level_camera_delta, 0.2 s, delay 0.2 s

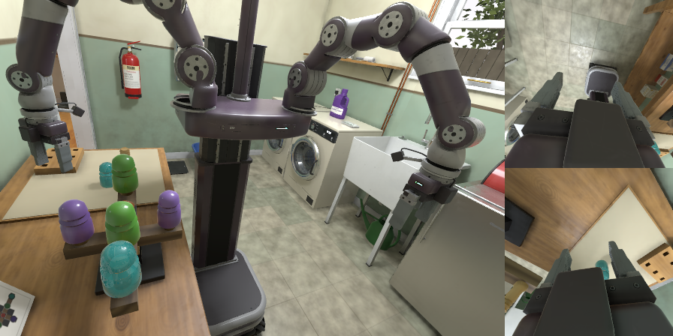R -499 360 576, 1 100 -1, -97 2 25, 72. L 440 312 453, 0 100 0, -91 0 -41, 94. Base. Camera 1351, 7 45 89, 99 -15 0

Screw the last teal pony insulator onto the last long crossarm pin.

R491549509501481501500 L500500500 B500500500
